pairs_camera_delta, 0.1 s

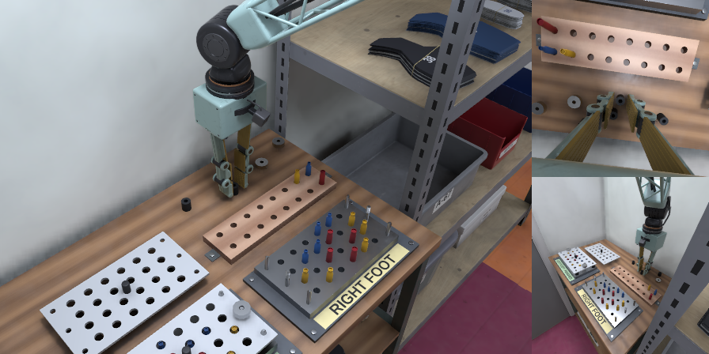R -69 8 1177, -1 74 67, -71 47 -52, 30. Base. Camera 1688, 1 -74 -68

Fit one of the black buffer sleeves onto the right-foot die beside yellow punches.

position x=+0 y=+1 z=+1 rotation rx=+0.1 ry=-0.1 rz=+0.1 grip=-1 | base forward=+0 left=+0 turn_left=+0.0
